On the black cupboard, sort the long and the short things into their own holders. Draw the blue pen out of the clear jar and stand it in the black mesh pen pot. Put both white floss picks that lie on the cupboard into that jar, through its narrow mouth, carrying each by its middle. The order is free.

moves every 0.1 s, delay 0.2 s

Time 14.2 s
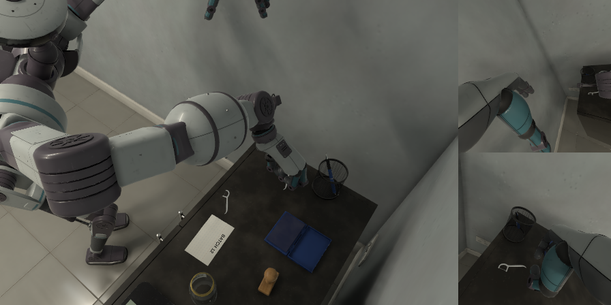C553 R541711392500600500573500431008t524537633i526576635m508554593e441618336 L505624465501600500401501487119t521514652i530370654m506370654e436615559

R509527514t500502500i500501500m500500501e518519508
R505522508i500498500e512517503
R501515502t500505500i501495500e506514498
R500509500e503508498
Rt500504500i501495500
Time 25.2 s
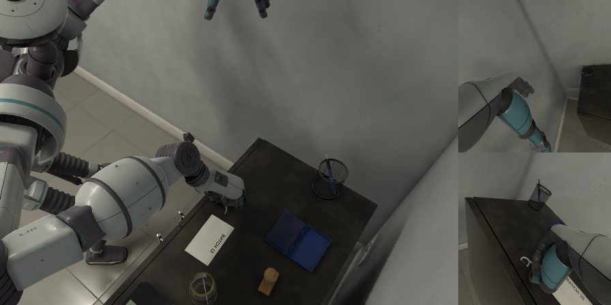C553 R500722378500600500599500485000t524548633i528566635m509554590e400639296 L505625465501600500401501487119t521514652i530370654m506370654e436615559

R500479501m500500496
R500477501m500500496e495495500
R500482500e496497500
R500490499m500500496e498498501
R500496500e500498501
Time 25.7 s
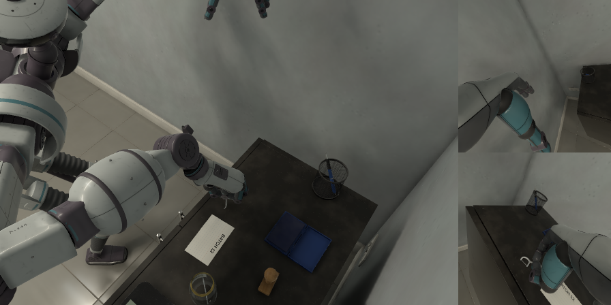C553 R500713378501600500599499485000t524548633i528566635m509554583e398637296 L505624465501600500401501487119t521514652i530370654m506370654e436615559

Re501499501
Rm500502498
hold
R500499499
R499497494497501500500
R497493488493503501500
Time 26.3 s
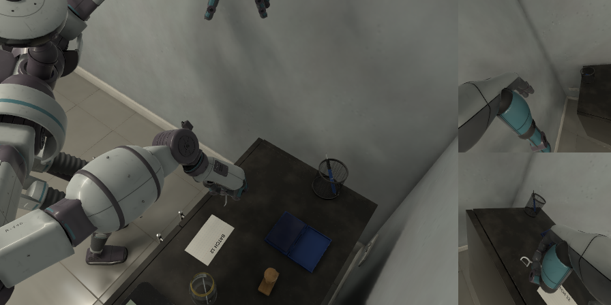C553 R500711378500600500599500485000t524548633i528566635m509556579e397636296 L505624465501600500401501487119t521514652i530370654m506370654e436615559

R495488479488504501500
R494483472484505501500
R493481468482506502500
R493481467481506503500
R493481466481506503500e498475512
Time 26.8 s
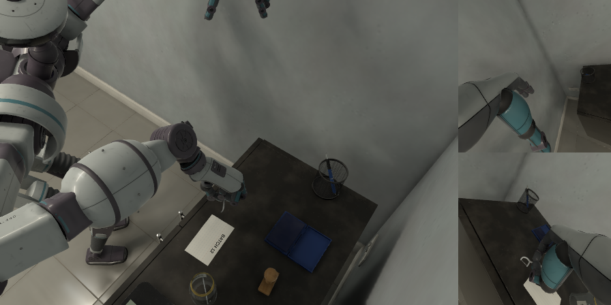C553 R498706368499598482598498479000t524548633i528566635m509556579e395628299 L505624465501600500401501487119t521514652i530370654m506370654e436615559

R493481466481506503500e499476513
R494481466481506503500e500474515
R494482466481506504500e501473517
R494482466481506504500e501474517
R494482466480506505500e502475517
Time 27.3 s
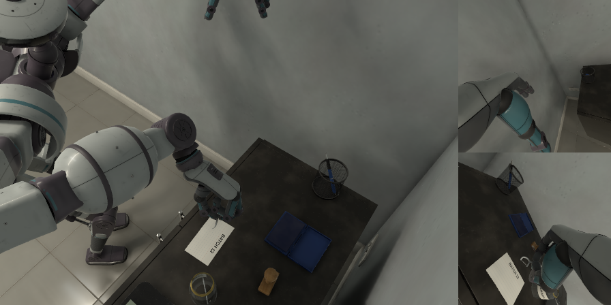C553 R493695346489586449595494469000t524548633i528566635m509556579e394616305 L505624465501600500401501487119t521514652i530370654m506370654e436615559

R493482465481506505500
R493483465481506505500
R494484464481507505500
R494486464481506506500
R494491464482506506500
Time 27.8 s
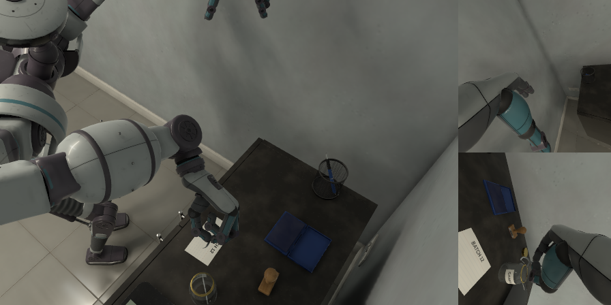C553 R489685327476563427592490461000t524548633i528566635m509556579e394605313 L505624465501600500401501487119t521514652i530370654m506370654e436616559

R494497465484505505500e508491511
R496508474489504504500e511499505
R497517485493502502500
R499522494
R500521499
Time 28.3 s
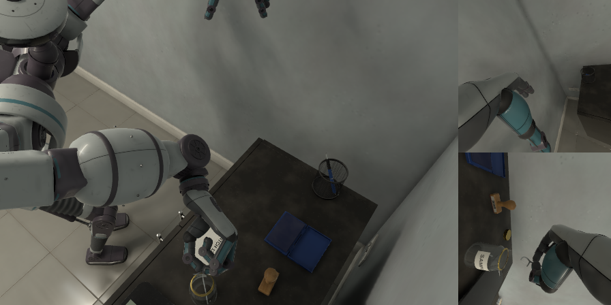C553 R486684312466544417589488457000t524548633i528566635m509556579e399602317 L505624465501600500401501487119t521514652i530370654m506370654e436615559

R500515501
R500509501
R499504500
hold
R500500500
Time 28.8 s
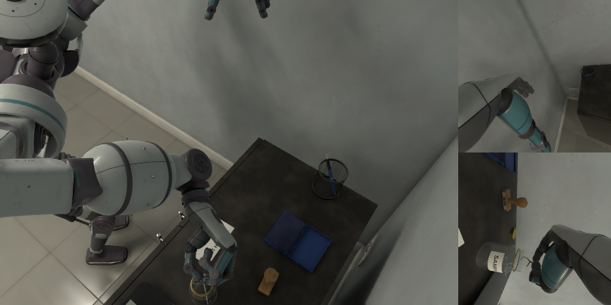C553 R486692312465542416589487457000t524548633i528566635m509556579e403604317 L505624465501600500401501487119t521514652i530370654m506370654e436615559

hold
Ri501497499
Rt500501500i500499500
R500499500t500499500i500501500
R500498500
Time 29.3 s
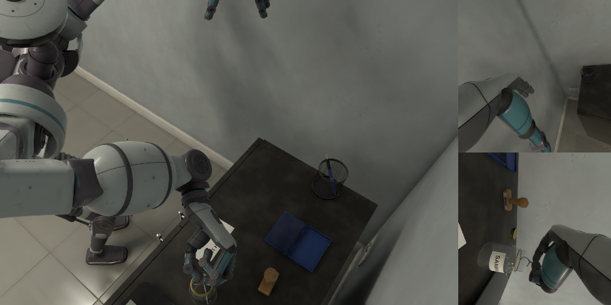C553 R486692312466542416589487457000t524548633i528566635m509556579e403604317 L505624465501600500401501487119t521514652i530370654m506370654e436615559

R500498500t500498500i500503500m500500501
Rt500495500i499506500m500499507
R500498500t500498500i499503501m500500507
R500494500t500496500i499504501m500500507
R500487501t500494500i499506500m500500507
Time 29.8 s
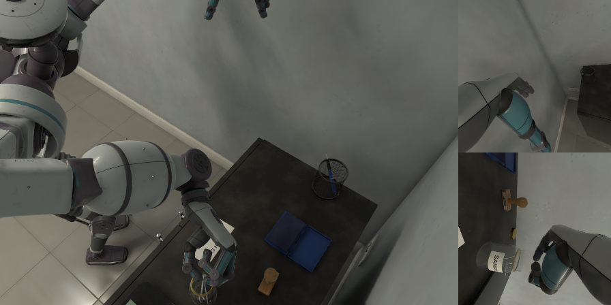C553 R486690312466542416589487457000t524544633i527571635m509555585e402604317 L505624465501600500401501487119t521514652i530370654m506370654e436615559

R500476505502500500500t500491501i499509500m500499506e487493500
R500466511504500499500t500490500i499510499e481491499
R500461519507500497500t500489500i499511500m500500502e478490499
R500460525510499496500t500489500i498511500e479491500
R501464528511499496500t499489505i498511504e483493500
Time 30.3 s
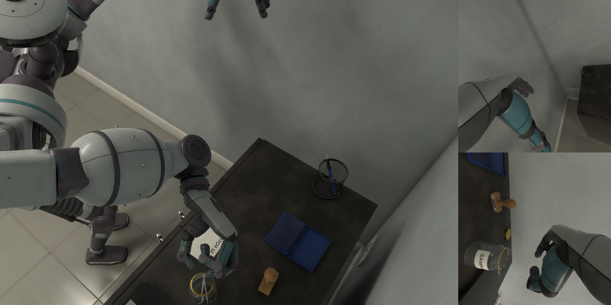C553 R486676318467549419589488456021t524529634i525586635m509554592e395600318 L505624465501600500401501487119t521514652i530370654m506370654e436615559

R501470527510500497500t497489511i498508507e488494501
R501479521507500498500t497490515i497510514
R501487513504500499500t499492513i498510515
R501495506502500499500t502494508i499507510
Rt502497504
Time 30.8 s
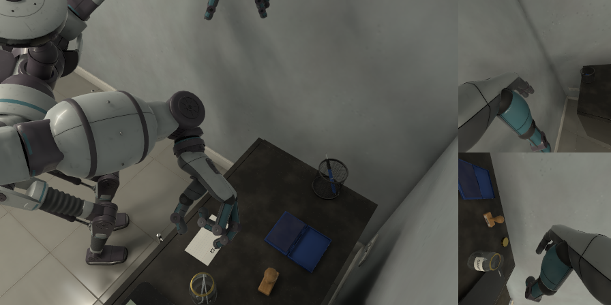C553 R486664328471561426589490456045t521514650i521603651m509554593e389597318 L505624465501600500401501487119t521514652i530370654m506370654e436616559

R500500500t502499501
Rt501499500
Rt498499500
hold
hold
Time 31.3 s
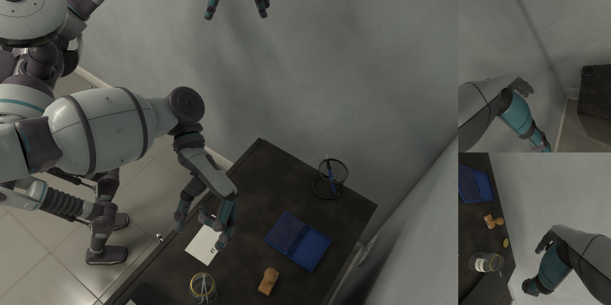C553 R487664329471561427589489456049t522510653i521605655m509554593e389597318 L505624465501600500401501487119t521514652i530370654m506370654e436615559

hold
hold
hold
hold
hold
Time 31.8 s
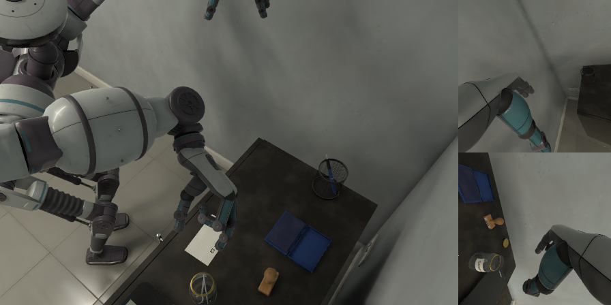C553 R487664329471561427589489456050t521510654i521605655m509554593e389597318 L505624465501600500401501487119t521514652i530370654m506370654e436615559

hold
hold
hold
hold
hold
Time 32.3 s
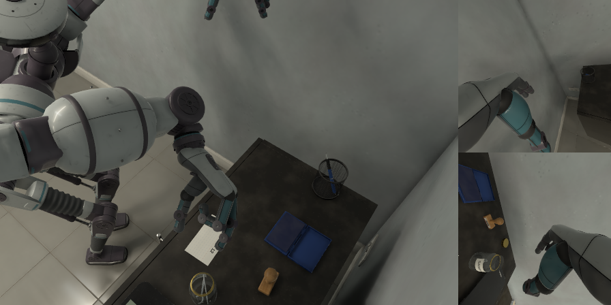C553 R487664329471561427589489456050t521510654i521605655m509554593e389597318 L505624465501600500401501487119t521514652i530370654m506370654e436616559

done
